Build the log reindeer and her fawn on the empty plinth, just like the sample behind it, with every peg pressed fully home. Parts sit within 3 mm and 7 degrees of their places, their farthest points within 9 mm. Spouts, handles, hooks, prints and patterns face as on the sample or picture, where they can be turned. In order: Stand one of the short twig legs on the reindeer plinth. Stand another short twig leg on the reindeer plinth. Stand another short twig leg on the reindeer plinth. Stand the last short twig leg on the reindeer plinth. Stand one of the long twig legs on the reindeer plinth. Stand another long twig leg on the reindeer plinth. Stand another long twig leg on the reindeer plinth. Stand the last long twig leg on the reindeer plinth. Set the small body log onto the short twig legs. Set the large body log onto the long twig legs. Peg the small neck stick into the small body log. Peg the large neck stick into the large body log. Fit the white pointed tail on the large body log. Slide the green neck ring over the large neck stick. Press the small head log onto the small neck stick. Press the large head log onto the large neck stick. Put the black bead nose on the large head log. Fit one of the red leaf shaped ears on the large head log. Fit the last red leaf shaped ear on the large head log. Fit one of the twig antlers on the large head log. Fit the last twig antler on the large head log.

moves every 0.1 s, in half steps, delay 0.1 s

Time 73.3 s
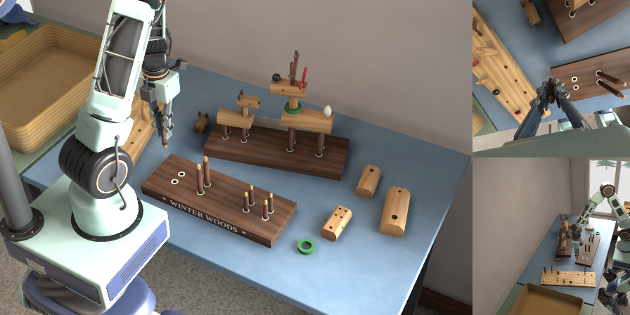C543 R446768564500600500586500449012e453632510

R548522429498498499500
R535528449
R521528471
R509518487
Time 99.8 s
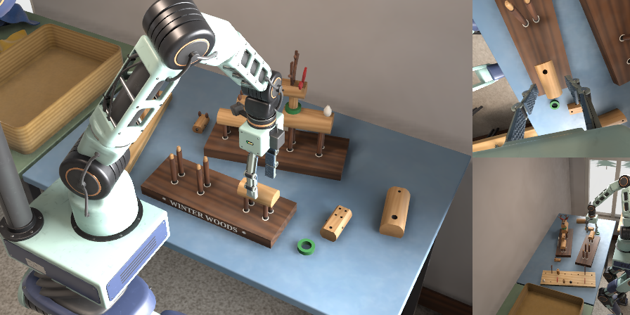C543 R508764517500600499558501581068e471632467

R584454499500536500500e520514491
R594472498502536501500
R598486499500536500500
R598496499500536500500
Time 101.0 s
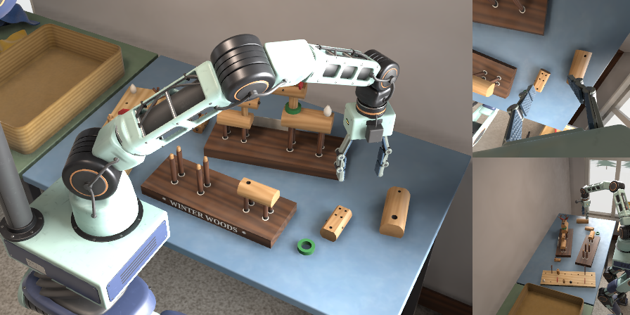C543 R567759517498600500599502513080e499657474

R582554498499536497500
R574564503499534497500
R563570502499534497500
R540564500499528497500
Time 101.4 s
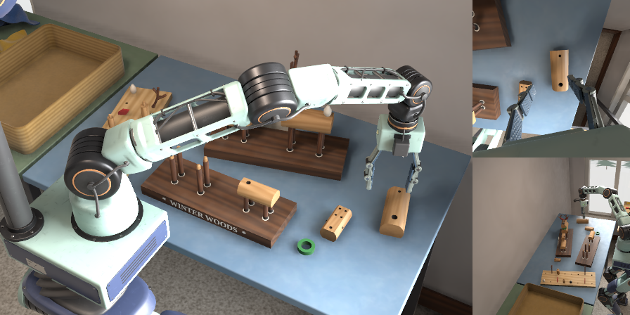C543 R584770518498600500599502486080e509677481

R522552500499520497500
R509530501501512498500
R503512499501504498500
hold
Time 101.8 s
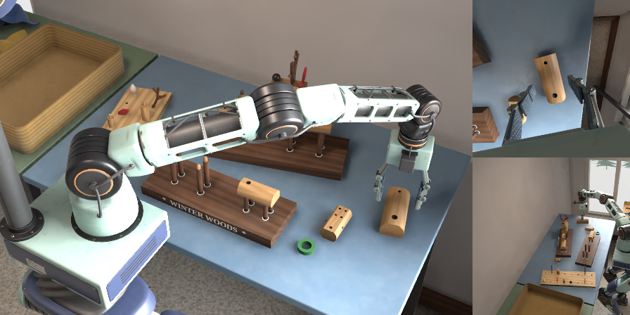C543 R590781518498600500595502470080e513690486

R500498500
R500502500
R500514500
R500526500
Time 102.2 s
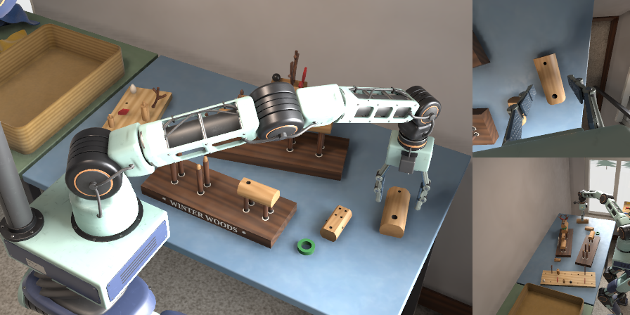C543 R590781518499600500595501470080e513689485

R500536500
R500538500
R499532502501500498500
R499522502
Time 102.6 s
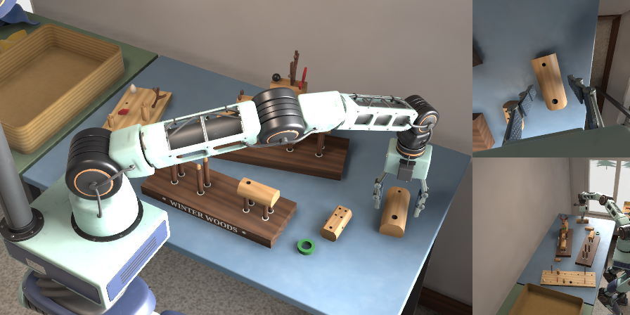C543 R590788517499600500595501470080e514693486

R500512500
hold
hold
R500498500500500500460
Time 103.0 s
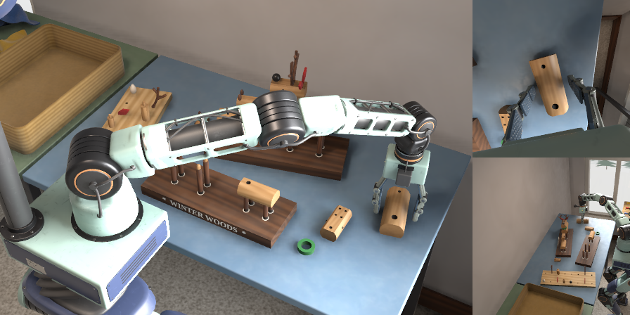C543 R590791518500600500595500470080e514694486

R500500500500500500460
R500500500500500500460
R500500500500500500460
R500500500500500500460
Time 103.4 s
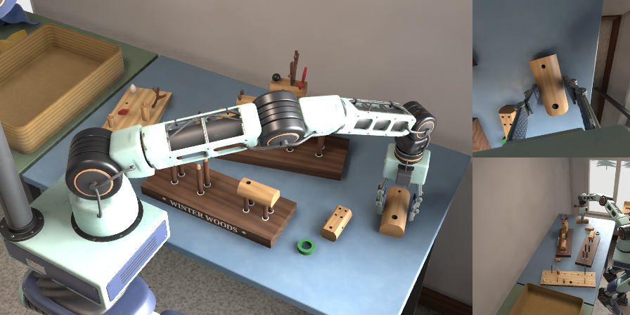C543 R590791518500600500595500470057e514694486

R500500500500500500490
R500500500500500500490
R500500500500500500490
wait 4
R500496500
R500484500e501486498
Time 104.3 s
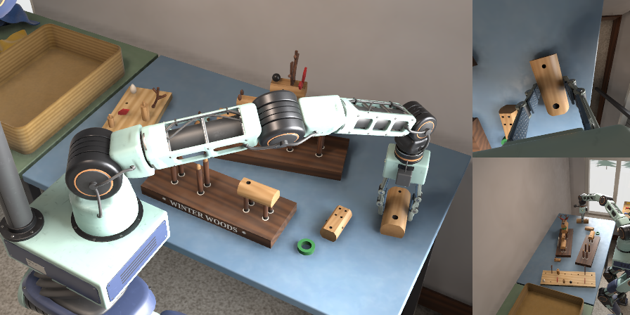C543 R590791518500600500595500470056e514694486

R500466500e501468498
R501452498e501456498
R501444498e498450499
R500450500e498454499
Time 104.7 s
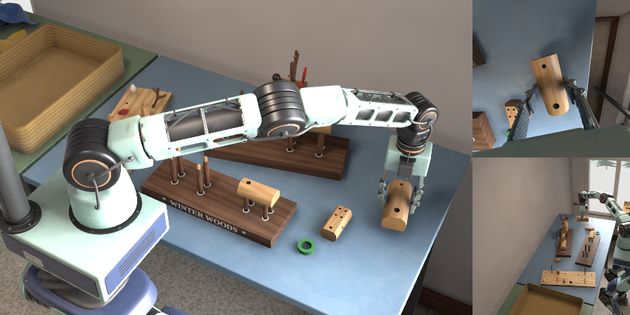C543 R590783518500600500595500470056e514688485

R498460499e500462500
R500468500e500466500
R502464501e500464500
R500468500e502466501
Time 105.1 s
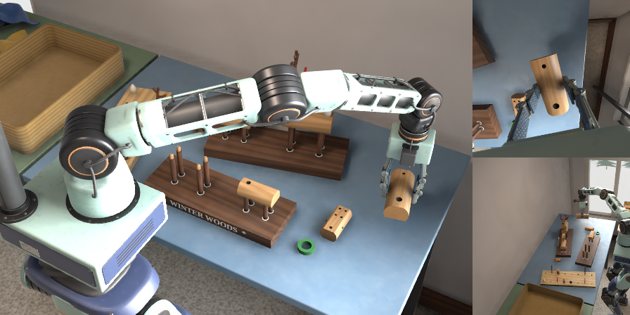C543 R590775518500600500595501470056e514679485

R500482500e502478501
hold
hold
hold
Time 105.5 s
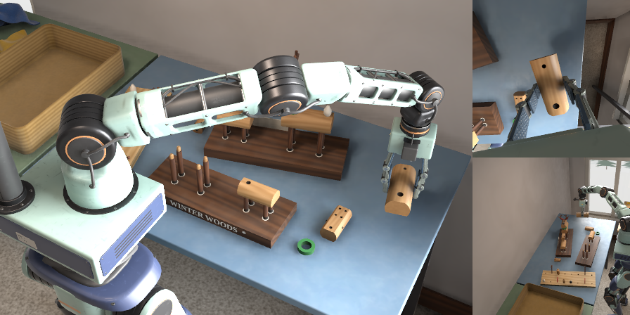C543 R590772518500600500595500470056e514674485

hold
R487480501500494500500
R472462506500486500500
R446452510500478500500
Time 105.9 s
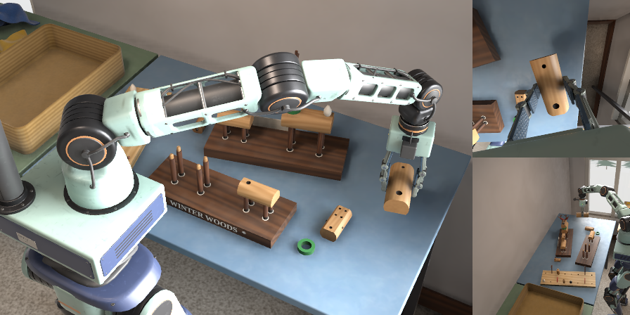C543 R589769518500600500596500473056e513672485

R423456517500474500500
R409462520499472502500
R402468520499470502500
R401476522501470503500e464430482
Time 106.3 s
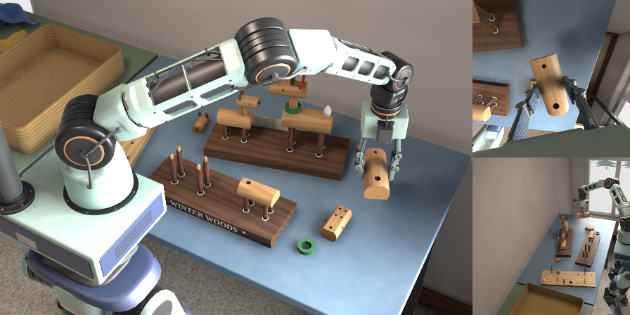C543 R572761521501600500600499492056e507652480

R399478521501470503500e463438483
R396482521501470503500e463444491
R396484521499470502500e463448495
R396484521499470502500
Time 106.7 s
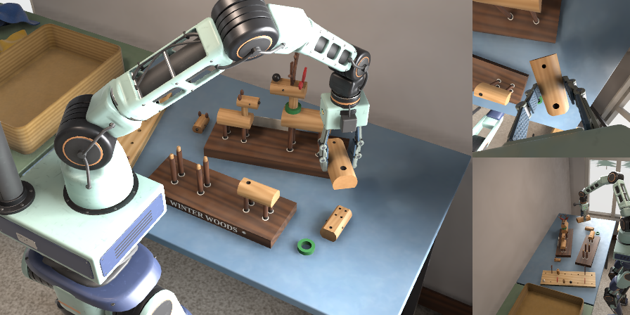C543 R550757525501600500599499515056e498637477

R398486522499470502500
R401488522501470503500
R398490522501468503500
R396490521499470502500
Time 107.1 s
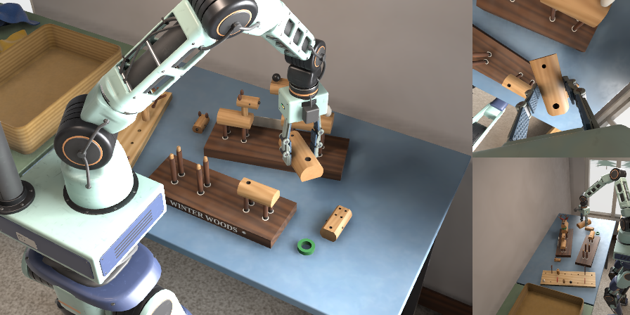C543 R527754529501600500593499537056e489626477

R399492521499470502500
R398494522499470502500
R396496521501470503500
R398496522501470503500e471482512
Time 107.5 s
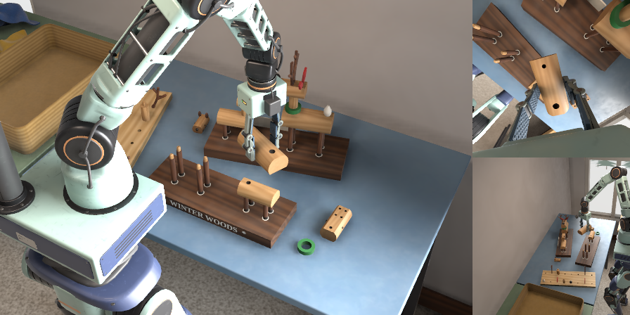C543 R505753534501600499582500557056e481618480

R399498521499470502500e474484514
R399500521499470502500
R399502521499470502500
R399506521501472503500
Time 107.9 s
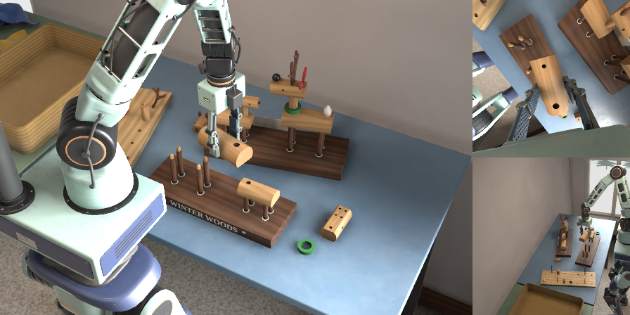C543 R483753538501600499567500574056e474614484

R405512518501474503500
R426518515499478502500
R451520509499484502500
R478514505501492503500
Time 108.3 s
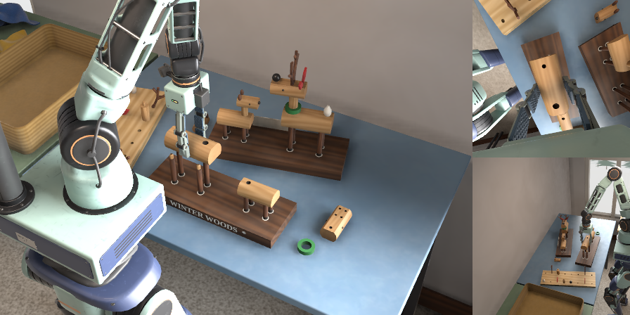C543 R465756541501600498552501585056e469613493

R493504500
hold
hold
R502506501
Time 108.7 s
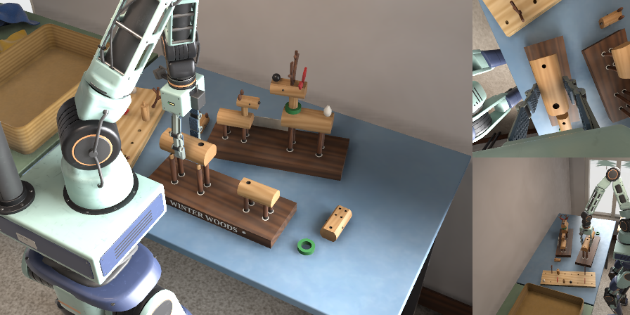C543 R463757541500600499550501586056e469614494

R502512501501500498500
R500512500
R498510499
R500512500
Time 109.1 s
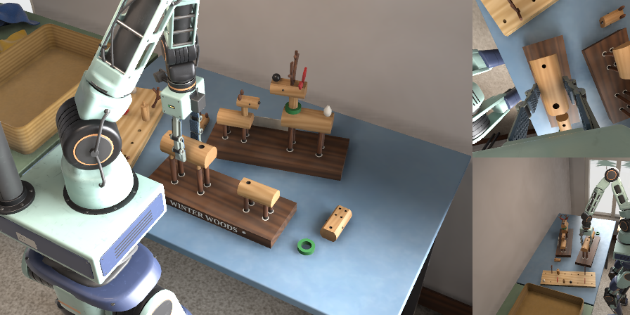C543 R463759541501600499550500586056e470614496

R500514500
R500508500
hold
hold
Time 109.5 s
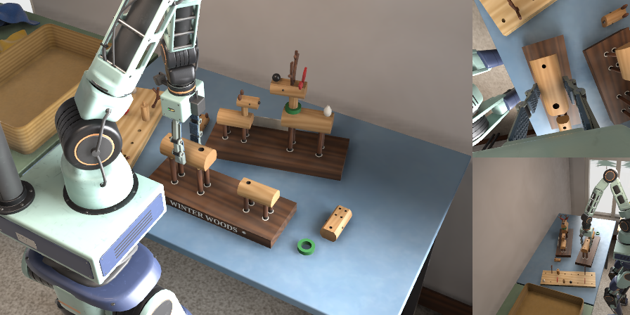C543 R463761541501600499550500586056e471616498

R500506500
R500512500
R501518498
R501518498
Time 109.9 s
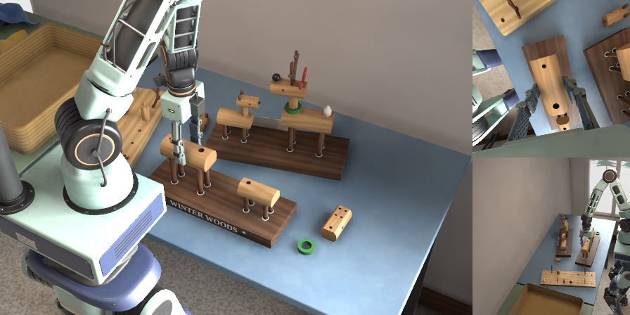C543 R463762541501600499550500586057e471616499

R501516498
R500518500
hold
hold
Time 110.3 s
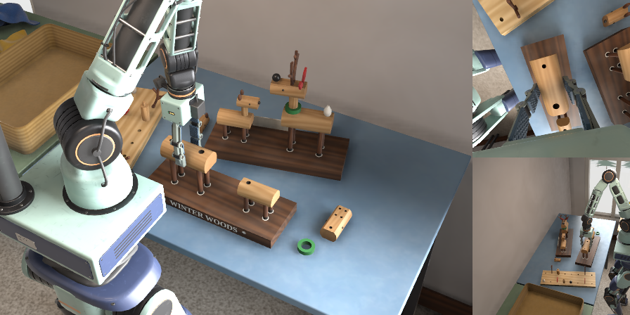C543 R463763541501600500550500586057e471617501

hold
hold
R501508498
R501502498499500502524
R501500498
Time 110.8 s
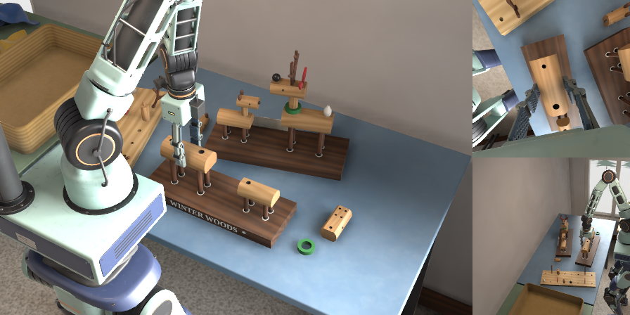C543 R463764541501600499550500586056e471617501

hold
hold
hold
hold
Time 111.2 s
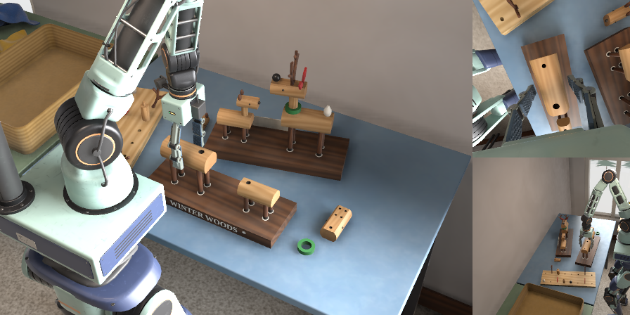C543 R463764541500600499550501586080e472617500

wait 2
R501478503500506500500
R496452507501512498500
R484432518501520498500
R468428532500530500460
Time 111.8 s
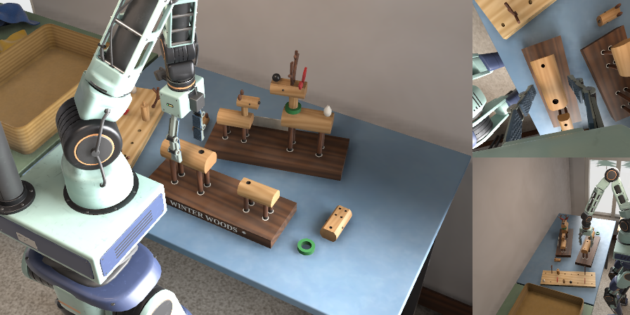C543 R462757542501600499556500583081e469614497

R453440551499534502460e462482497
R440458564499536502460e474494522
R433476571499536502468e481504545
R429490573500536500500e485512557
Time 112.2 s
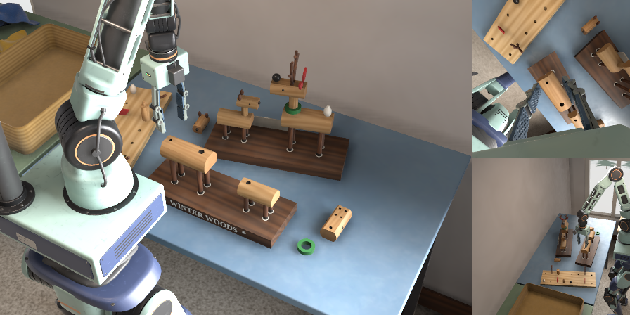C543 R451745553501600499575500566048e460609496

R426502574500536500500e488518566
R430510572502534501500
R430516572502534501500
R430520572502536501500
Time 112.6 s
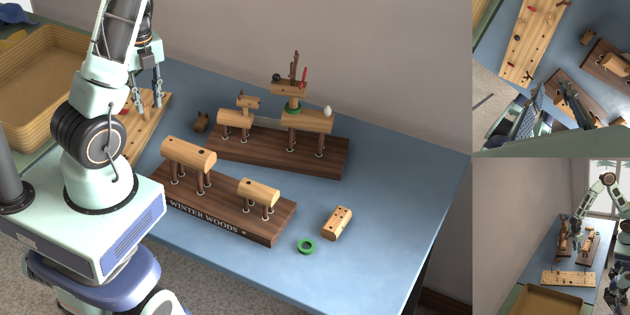C543 R436746569501600499590500544036e456613510

R432528573502536501500
R434532569502536501500
R435538568502536501500
R436544566502536501500
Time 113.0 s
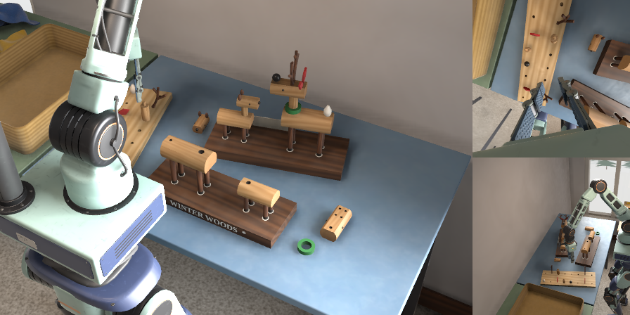C543 R421752585500600498598500518036e450621527

R440550564503534499500e463552569
R442556560503534499500
R449564553502534501500
R459568542502534501500
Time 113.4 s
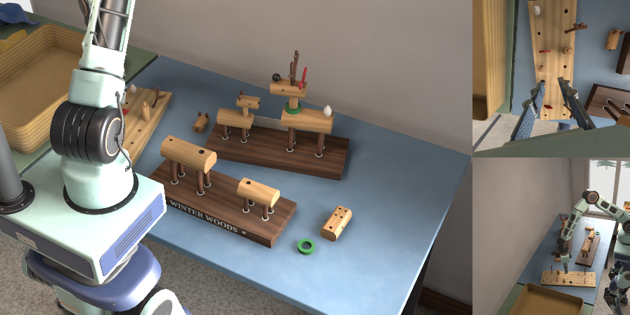C543 R408763598500600498600499492036e441632542

R473564528503528499500
R486550515503520499500
R496528507
hold
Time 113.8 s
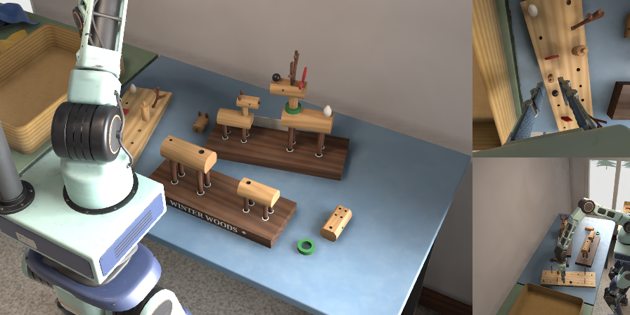C543 R402776603501600499596499474036e433643551

hold
R501500498
R500502500
R500514500
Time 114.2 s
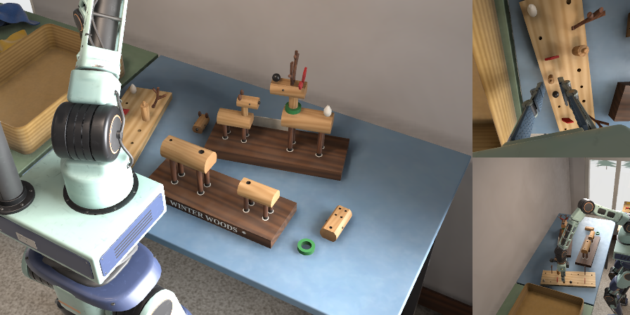C543 R402776604500600499596499474036e433644551

R500528500
R501538498
R500540500
R500532500
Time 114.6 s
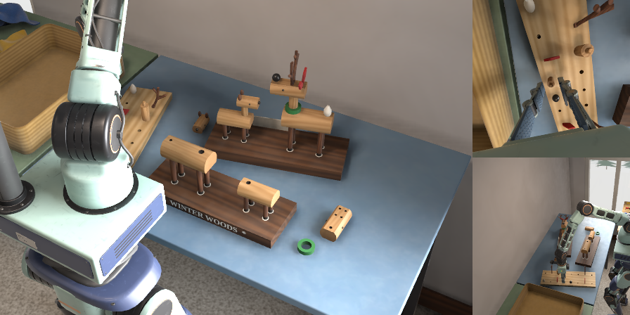C543 R402782604500600499596499474036e432647553

R500524500
R500512500
R500504500500502500500
hold
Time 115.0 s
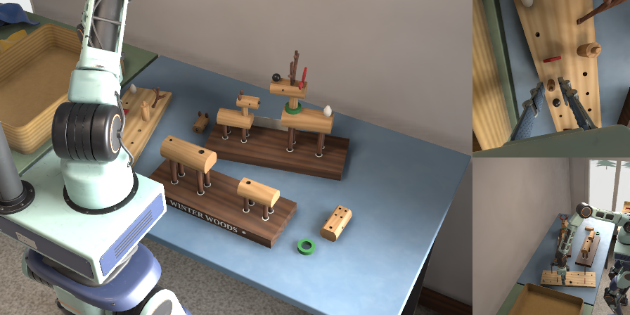C543 R402787604500600499596499474036e431650555

R500500500500500500464
hold
hold
hold
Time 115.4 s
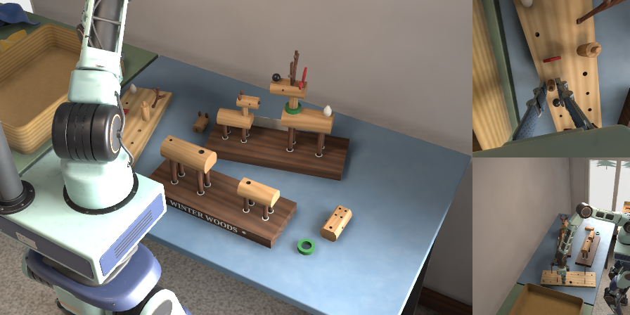C543 R402787604500600499596499473018e431650555

hold
hold
hold
hold
R502476501
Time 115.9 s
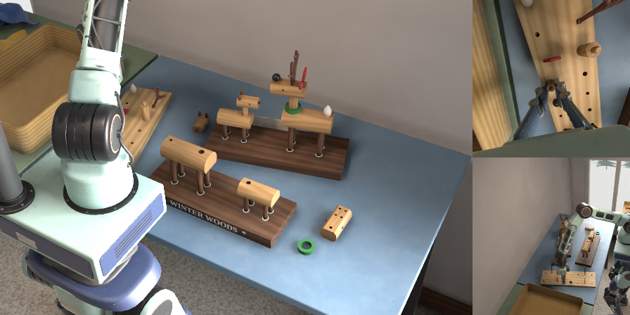C543 R402787604500600499596499473016e431650555

R503450499
R512424489500502500500
R524414477499504502500e531438456
R542416465499504502500e541434448
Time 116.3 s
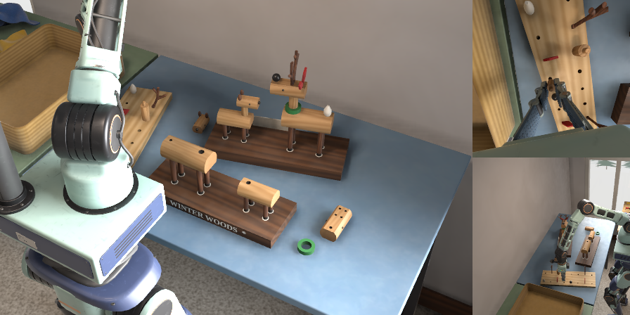C543 R403777603500600500596500473016e433643551

R556428450497504501500e539434442
R566440442498506499500e538436437
R570450438498506499500
R573456435
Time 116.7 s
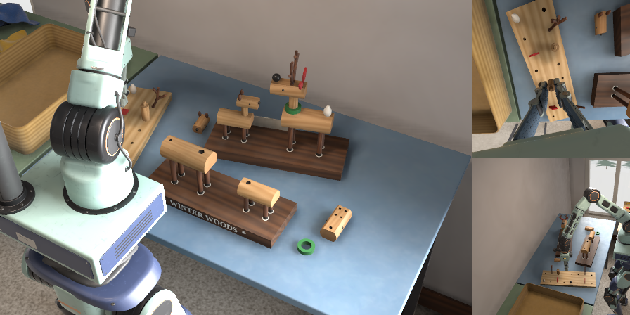C543 R415761593500600500595500469016e441628538

R575462434497504501500
R576468433498506499500
R578472431498508499500
R578474431498506499500
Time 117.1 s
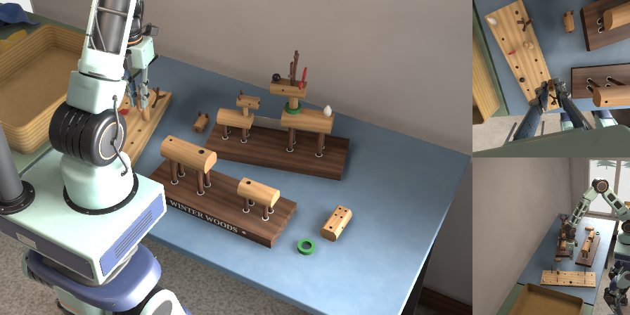C543 R431752579500600500594500466016e448617523

R580478430498506499500
R580482430498506499500
R580484430498506499500
R580488430498506499500
